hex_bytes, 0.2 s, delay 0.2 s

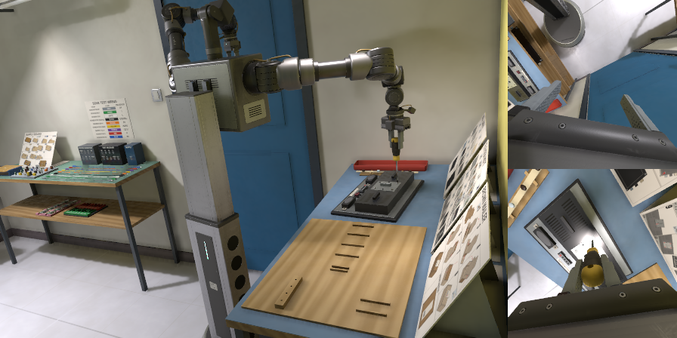R 528 508 1685, -1 100 0, 57 1 -82, 31. L -116 111 2165, 0 100 0, -36 0 93, 110. Base. Camera 738, -4 30 95, 99 15 0

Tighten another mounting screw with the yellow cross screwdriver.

7F680E8007FC811D42D67800800800800800800000800800800
